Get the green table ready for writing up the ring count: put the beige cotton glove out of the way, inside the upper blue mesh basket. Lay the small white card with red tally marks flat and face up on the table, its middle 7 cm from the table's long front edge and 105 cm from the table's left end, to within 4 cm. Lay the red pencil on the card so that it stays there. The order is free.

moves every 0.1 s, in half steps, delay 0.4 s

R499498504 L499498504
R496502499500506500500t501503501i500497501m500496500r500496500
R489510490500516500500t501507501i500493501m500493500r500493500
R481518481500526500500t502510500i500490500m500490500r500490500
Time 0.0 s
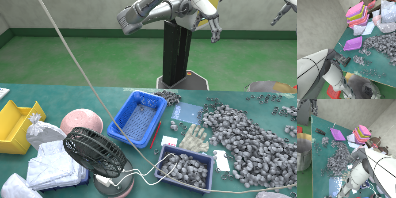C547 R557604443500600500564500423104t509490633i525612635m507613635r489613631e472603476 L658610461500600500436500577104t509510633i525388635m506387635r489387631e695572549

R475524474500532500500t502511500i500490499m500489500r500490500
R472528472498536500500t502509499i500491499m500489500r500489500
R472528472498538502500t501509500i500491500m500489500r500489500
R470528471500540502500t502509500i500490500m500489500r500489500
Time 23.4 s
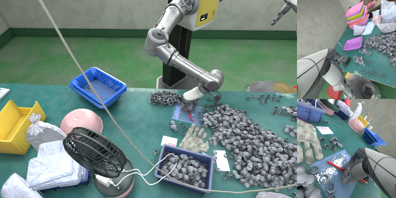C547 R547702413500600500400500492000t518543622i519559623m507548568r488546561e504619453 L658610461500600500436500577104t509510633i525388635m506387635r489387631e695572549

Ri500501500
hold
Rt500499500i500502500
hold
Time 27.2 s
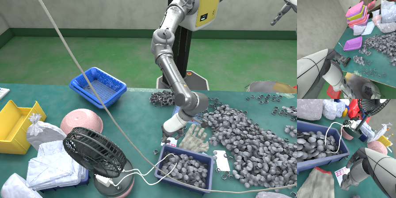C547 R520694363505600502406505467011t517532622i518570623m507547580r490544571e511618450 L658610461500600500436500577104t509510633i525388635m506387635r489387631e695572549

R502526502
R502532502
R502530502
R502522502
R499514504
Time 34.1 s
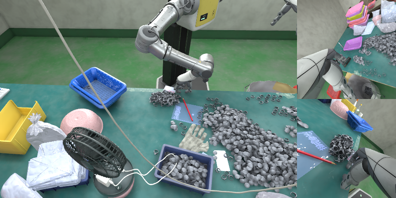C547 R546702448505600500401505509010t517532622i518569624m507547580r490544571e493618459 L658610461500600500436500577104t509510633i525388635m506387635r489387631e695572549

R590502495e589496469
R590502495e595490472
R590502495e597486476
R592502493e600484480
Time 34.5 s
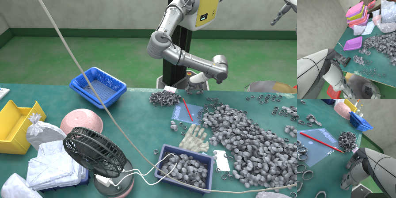C547 R563702445505600500401505509010t517532622i518569624m507547580r490544571e507622452 L658610461500600500436500577104t509510633i525388635m506387635r489387631e695572549

R590502493e593498487
R590502493e590508493
R590502495e591504497
R590502495e591498501
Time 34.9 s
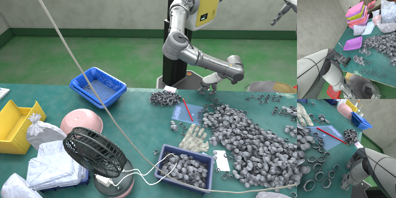C547 R581702443505600500401505509011t517532622i518570624m507547580r490544571e526620446 L658610461500600500436500577104t509510633i525388635m506387635r489387631e695572549

R588502493e592502505
R577502483e575512509
R563502471e565510510
R544502460e547510509
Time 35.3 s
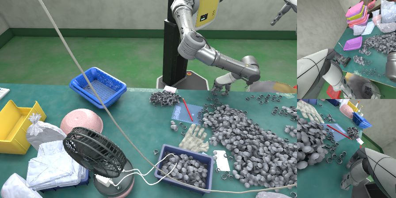C547 R599702441505600500401505510011t517532622i518570624m507547580r490544571e544619444 L658610461500600500436500577104t509510633i525388635m506387635r489387631e695572549

R529502454e537508507
R521502455
R516502460
R509502477i499501501
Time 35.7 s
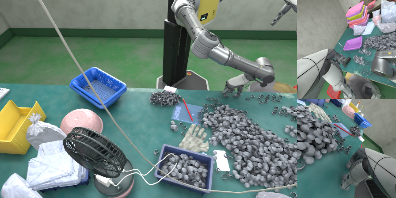C547 R614702436504600500401504510011t517532622i518570624m507547580r490544571e560619445 L658611461500600500436500577104t509510633i525388635m506387635r489387631e695572549

R503502490
hold
Ri499502501
hold
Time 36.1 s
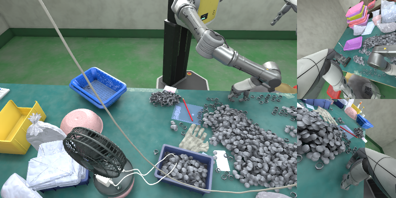C547 R618702427505600500401505510010t517532622i518569624m507547580r490544571e566620447 L658610461500600500436500577104t509510633i525388635m506387635r489387631e695572549

hold
R489480504
R475460508e479466491
R447456518i500500499e451450487
R419468529i500499499
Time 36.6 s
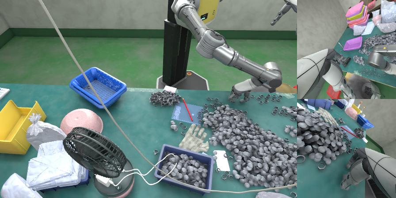C547 R618702427505600500401505509011t517532622i518570624m507547580r490544571e567620447 L658610461500600500436500577104t509510633i525388635m506387635r489387631e695572549

R400482534
R392492535i500499500
R392496535
R390496536
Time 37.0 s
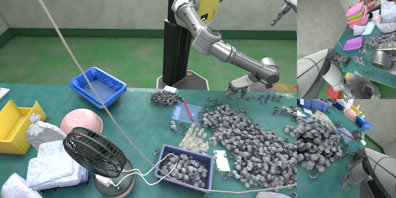C547 R611696429506600499401506509011t517532622i518571624m507547580r490544571e561614445 L658610461500600500436500577104t509510633i525388635m506387635r489387631e695572549

R389496538
R390494536
R388496536
R388496536
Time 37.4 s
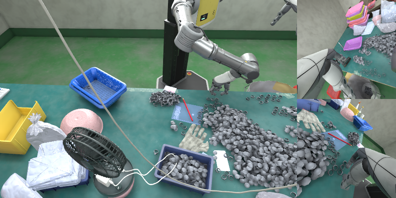C547 R589695436506600499401506509011t517532622i518570624m507547580r490544571e540608444 L658610461500600500436500577104t509510633i525388635m506387635r489387631e695572549

R387496538
R392498537
R392504537
R398510534
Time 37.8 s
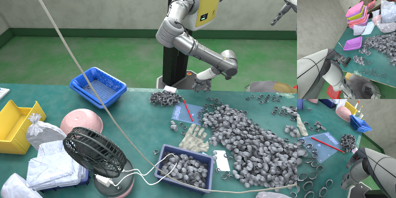C547 R566694443506600499401506509011t517532622i518570624m507547580r490544571e519604447 L658610461500600500436500577104t509510633i525388635m506387635r489387631e695572549

R417512528
R440510522
R468504511
R489500504
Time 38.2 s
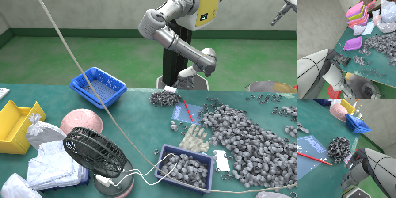C547 R544695450506600499401506509011t517532622i518570624m507547580r490544571e499598456 L658610461500600500436500577104t509510633i525388635m506387635r489387631e695572549

hold
hold
hold
hold
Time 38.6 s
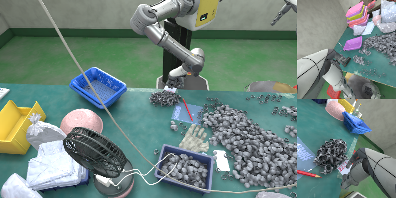C547 R533697453506600499401506509011t517532622i518570624m507547580r490544571e490595462 L658610461500600500436500577104t509510633i525388635m506387635r489387631e695572549

hold
R500498502
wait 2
R491512507499500496500
R486526512499500490500
R486526512499500492500
R495516505
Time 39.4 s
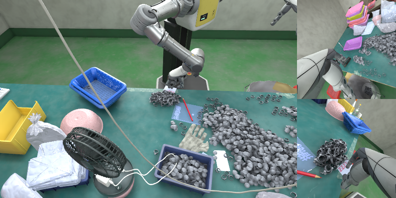C547 R533697453505600500401505509011t517532622i518570624m507547580r490544571e490595462 L658610461500600500436500577104t509510633i525388635m506387635r489387631e695572549

R500508502
R504502501
R512500502
R524500502
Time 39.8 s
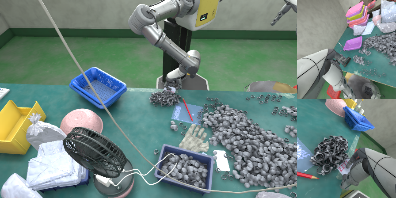C547 R531702455510599499401510509011t517532622i518570624m507547580r490544571e488596463 L657610461500600500436500577104t509510633i525388635m506387635r489387631e695572549

R535500499i500502501
R541500496
R548500491
R554502488i499501502
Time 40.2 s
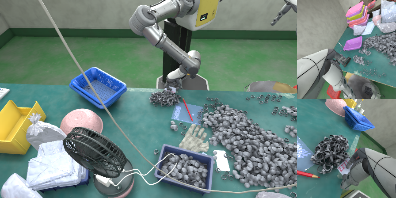C547 R532702455510600499401510509010t517532622i518569623m507547580r490544571e489596463 L658610461500600500436500577104t509510633i525388635m506387635r489387631e695572549

R559502484
R559502484
R553502485
R544502488
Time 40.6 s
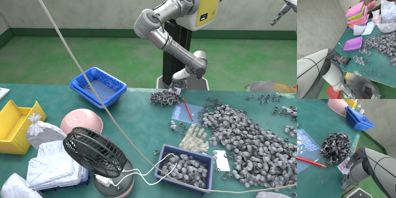C547 R541702453510600499401510509011t517532622i518570623m507547580r490544571e494599459 L658610461500600500436500577104t509510633i525388635m506387635r489387631e695572549

R529502492
hold
hold
hold
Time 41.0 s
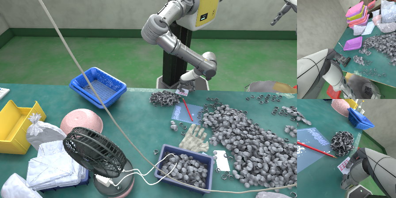C547 R551702450509600499401510509011t517532622i518570624m507547580r490544571e502603454 L658610461500600500436500577104t509510633i525388635m506387635r489387631e695572549

R526502502e528504488
R552502502
R575502501
R583502500
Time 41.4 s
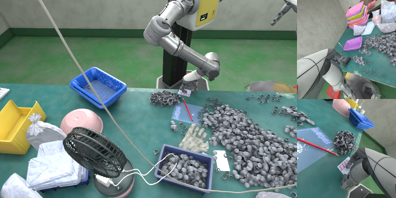C547 R554702449510600499401510509010t517532622i518569624m507547580r490544571e505604452 L658610461500600500436500577104t509510633i525388635m506387635r489387631e695572549

R587502499
R587502497
R587502497
R587504497
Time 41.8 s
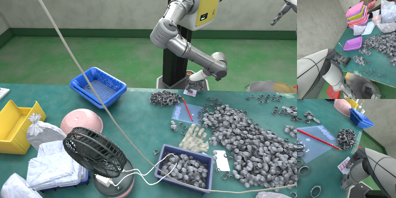C547 R564702448510600499401510509011t517532622i518570624m507547580r490544571e513606449 L658611461500600500436500577104t509510633i525388635m506387635r489387631e695572549

R588504495
R588502495
R588502495
R588502495
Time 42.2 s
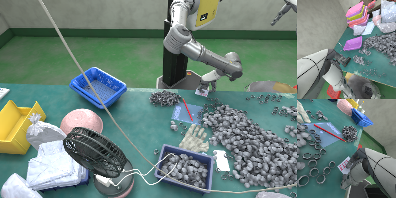C547 R582702447509600499401509509011t517532622i518570624m507547580r490544571e528611445 L658610461500600500436500577104t509510633i525388635m506387635r489387631e695572549

R584502492
R580504490i500500501
R566502477
R552502465
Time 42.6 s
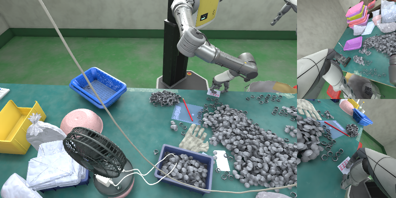C547 R599702446509600499401509509011t517532622i518570624m507547580r490544571e543615444 L658610461500600500436500577104t509510633i525388635m506387635r489387631e695572549

R535502457
R525502455
R521502457
R518502462i499502501
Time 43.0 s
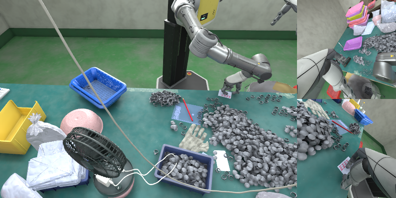C547 R614702442509600500401509510010t517532622i518570624m507547580r490544571e558618445 L658610461500600500436500577104t509510633i525388635m506387635r489387631e695572549

R509502477
R503502490
Ri499502502
hold
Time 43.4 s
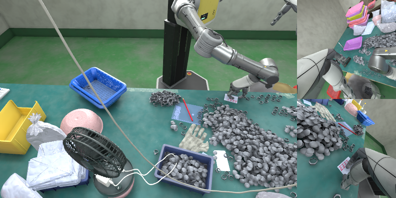C547 R619702432510600500401510510010t517532622i518569623m507547580r490544571e564618446 L658610461500600500436500577104t509510633i525388635m506387635r489387631e695571549

Ri499503502
R500498502i500501501
R498482502t500501500
R490460501
R464436495
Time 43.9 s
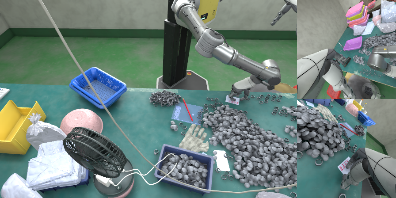C547 R620702430510600499401510509010t517532622i518569623m507547580r490544571e565618446 L658610461500600500436500577104t509510633i525388635m506387635r489387631e695571549

R435428490i500499499
R409442485500496502500
R395466483501492504500
R388488479501488506500
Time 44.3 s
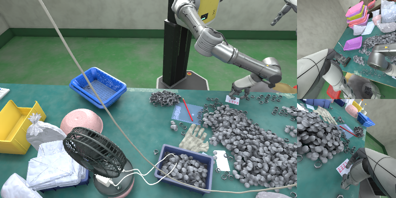C547 R619697430510599499401510509010t517532622i518570624m507547580r490544571e564616446 L658611461500600500436500577104t509510633i525388635m506387635r489387631e695572549

R388502479501486506500
R388506479501486506500
R386506479499486506500e419480512
R386506479499486508500e425480515
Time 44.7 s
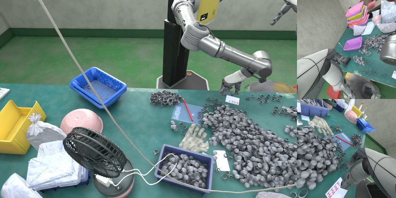C547 R599687426509600499401509505009t517532622i518569623m507547580r490544571e546607444 L657610461500600500436500577104t509510633i525388635m506387635r489387631e695571549

R386506481499486508500e424482519
R387506481501486506500e428484522
R394506480499486506500
R411504485499488506500
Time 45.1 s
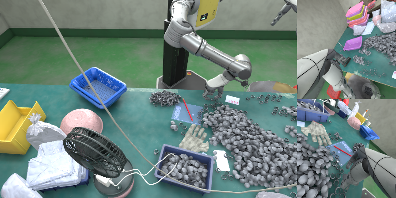C547 R576689421506600500400506495009t517532622i518569623m507547580r490544571e528603445 L658611461500600500436500577104t509510633i525388635m506387635r489387631e695572549

R435502490499492504500
R466500495500496502500
hold
hold
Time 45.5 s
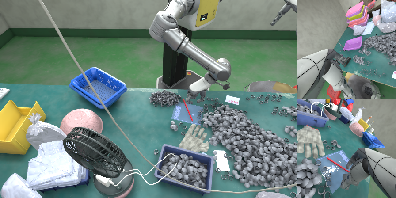C547 R553691417501600500401501484009t517533622i518569623m507547580r490544571e511599450 L657610461500600500436500577104t509510633i525388635m506387635r489387631e695572549

hold
R501514504
R501532504500502500500
R504542503
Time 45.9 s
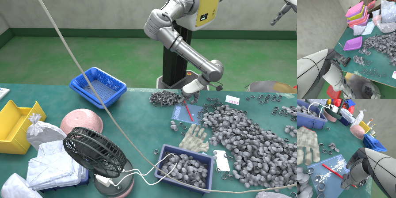C547 R546691415500600500402500482009t517533622i518569623m507547580r490544571e506597453 L658610461500600500436500577104t509510633i525388635m506387635r489387631e695572549

R504540503500502500500
R502530502
R502518502498502500500
R500506502
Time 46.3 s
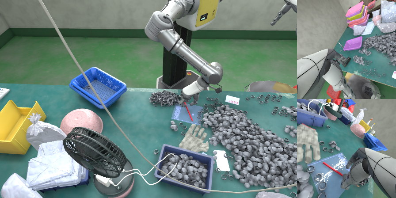C547 R546696416500600501402500482009t517533622i518569623m507547580r490544571e507599452 L658610461500600500436500577104t509510633i525388635m506387635r489387631e695572549

R499500504
hold
Rt500501500i500499500
Rt501505500i501496500
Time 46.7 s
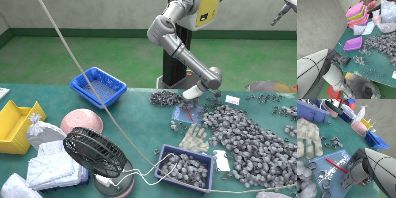C547 R547702415500600500401500484009t517533622i518569623m507547580r490544571e509603451 L658610461500600500436500577104t509510633i525388635m506387635r489387631e695572549

hold
Rt501505500i500495500
Rt501505500i500496500
Rt501505500i500496500
Rt501505500i501495500
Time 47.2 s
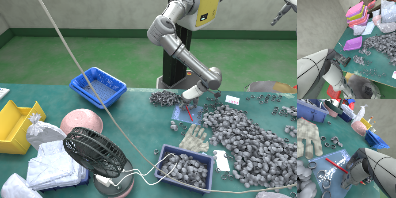C547 R547702416500600500401500484007t517534622i518568623m507547580r490544571e509603451 L658610461500600500436500577104t509510633i525388635m506387635r489387631e695572549

Rt501505500i501495500
Rt501504500i501495500
Rt500501499i500499499
Rt500504498i500496498m500500498r500500499
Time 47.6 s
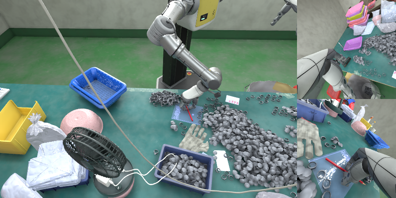C547 R547702416500600500401500484000t518540622i519563624m507547580r490544571e509603451 L658610461500600500436500577104t509510633i525388635m506387635r489387631e695572549

Rt501507496i501494496m500500496r500500497
R500496502t501508496i501493496
R500488502t501509496m500500497r500500497
R500476502t501509497m500500497r500500497
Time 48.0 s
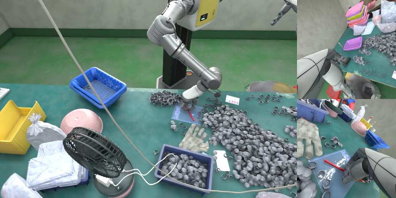C547 R547702416500600500401500484000t518543623i520559624m507547580r490544571e509603451 L658610461500600500436500577104t509510633i525388635m506387635r489387631e695572549

R502468502t501509497m500500497r500500497
R502464502t501508497m500500497r500500497
R502476502t501508497m500500497r500501497
R499490504
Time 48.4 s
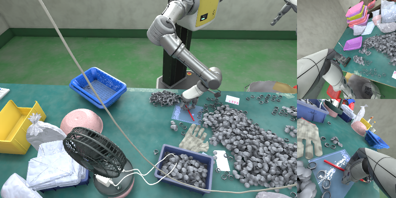C547 R547701416500600500401500484000t518543622i519559623m507547576r490544568e509603451 L658611461500600500436500577104t509510633i525388635m506387635r489387631e695572549

Rt501508497m500500497r500501497
hold
R504494503t500508497m500500497r499501498
R519478507
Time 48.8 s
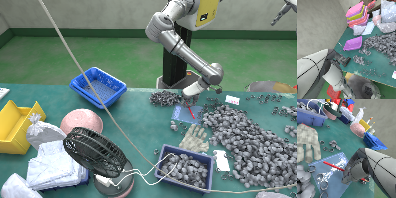C547 R547696416500600500401500484000t518543622i519559623m507548572r490544564e507600452 L658610461500600500436500577104t509510633i525388635m506387635r489387631e695572549

R541458512500498500500
R568448518500492500500
R590450523500486500500e555488482
R603468525500476500500
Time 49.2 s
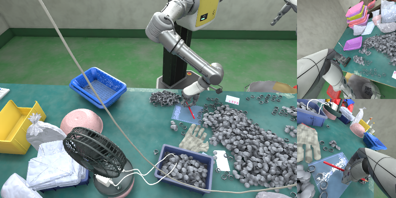C547 R547695416500600500401500484000t518544622i519559623m507548569r489546561e507600452 L658610461500600500436500577104t509510633i525388635m506387635r489387631e695572549

R611486526500466500500
R613496529500462500500
R611498528500462500500
R611498528500462500500
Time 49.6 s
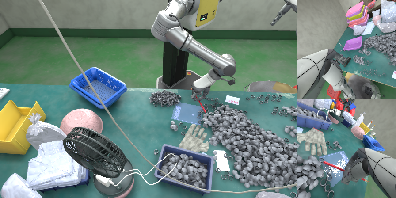C547 R562686419500600500403500477000t518544622i519559623m507548568r489546561e514597450 L658610461500600500436500577104t509510633i525388635m506387635r489387631e695572549

R611500528500462500500
R607504528500464498500
R599512527498468498500
R576530521498478498500t500508497m500501500r500501499
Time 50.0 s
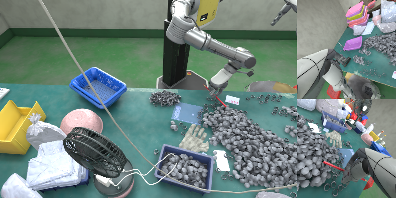C547 R586685424500600500413500452000t518544622i519559623m507548568r489546561e529599445 L658610461500600500436500577104t509510633i525388635m506387635r489387631e695572549

R555548514500488500500t500508497
R533560509t500508497
R523558507t500508496
R511544506498500498500t500508496
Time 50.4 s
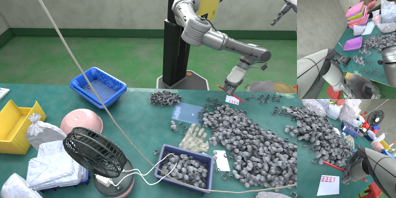C547 R607687429500600500427500432000t518544622i519559623m507548568r489546561e547601444 L658610461500600500436500577104t509510633i525388635m506387635r489387631e695572549

R505526505t500508497
R500510502t500508497i501493497
Rt500508497
Rt500508497
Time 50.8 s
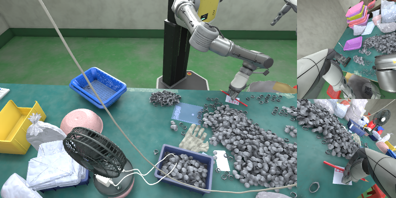C547 R614699431499600501429500430000t519544622i519559623m507548568r489547560e556609444 L658611461500600500436500577104t509510633i525388635m506387635r489387631e695572549

Rt500508497
Rt500506497i501494497
Rt500502499i500498499
Rt500499500i500501500
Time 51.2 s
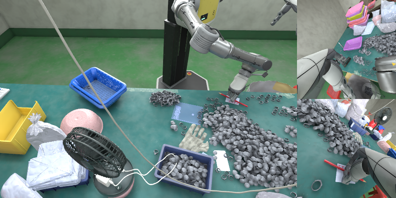C547 R615702431500600500429500429000t519544622i519559624m507548568r489547560e558611444 L658610461500600500436500577104t509510633i525388635m506387635r489387631e695572549

hold
Rt500499500i500501500
Rt500499500i500501500
Rt500497500i500503500
Rt499493500i499507500m500499503r500499503
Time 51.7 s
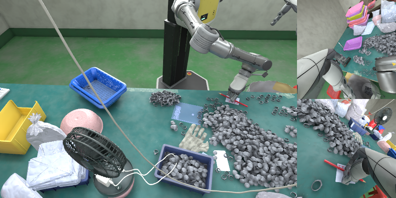C547 R615702431500600500429500429000t518543623i519560624m507548568r489547560e557611444 L658610461500600500436500577104t509510633i525388635m506387635r489387631e695572549

Rt499490500i499509500m500499507r501497506
Ri499506500m499498508r501497508
Rm499499507r500498507
Rm500500505r500500505
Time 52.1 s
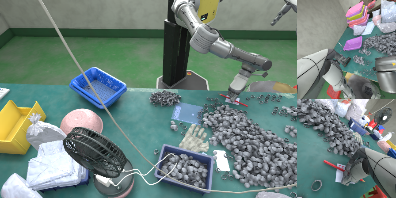C547 R614702431500600500429500430000t518541623i519562624m507548568r489547560e557611444 L658610461500600500436500577104t509510633i525388635m506387635r489387631e695572549

R499496504r500500503
R499484504m500501502
R500468502
R492452503
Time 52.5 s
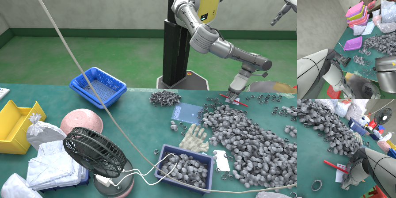C547 R614702431500600500429500430010t517532623i518570624m507546577r489543569e557611444 L658610461500600500436500577104t509510633i525388635m506387635r489387631e695572549

R479442505m500500501
R467436505
R459434506
R463444507
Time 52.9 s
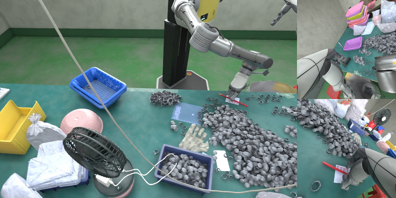C547 R614698431500600500429500430010t517532623i518570624m507547579r489543571e557609444 L658611461500600500436500577104t509510633i525388635m506387635r489387631e695572549

R473458504
R487478504e494486501
Re504494501
hold
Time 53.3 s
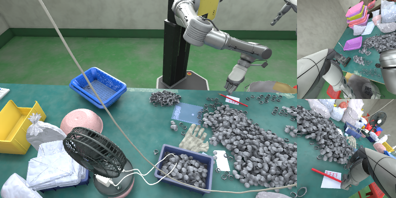C547 R607685432500600500429500429010t517532623i518570624m507547580r489543571e549601444 L658610461500600500436500577104t509510633i525388635m506387635r489387631e695572549

hold
hold
Rt499497503i500505504m500500504r500500502
Rt497486510i500518511m499502521r500498514
